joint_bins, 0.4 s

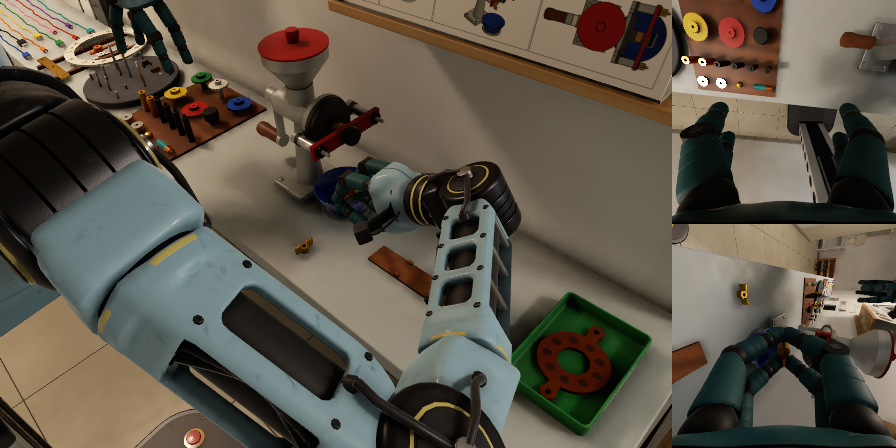R joints 4 61 -20 108 -60 61 101, 411 -166 120, 8 89 -44, 4 44 90, 0, tips 19 -5 130, 19 5 130, -19 7 131, -19 -8 131. L joints 90 65 -80 118 94 -98 142, 417 252 223, 0 0 -100, 0 -100 0, 112, tips 19 66 131, 19 -66 131, -19 -66 131, -19 66 131. Torso joints 704. Base. Camera -2 -539 595, 52 51 -69, 64 -76 -8

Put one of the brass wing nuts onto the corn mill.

125 94 136 101 164 145 94 0 128 128 127 128 128 128 128 128 128 128 128 128 128 128 128 128 128 128 128 255 128 128 128 128 128 128 128 128 128 128 128 128 128 128 128 128
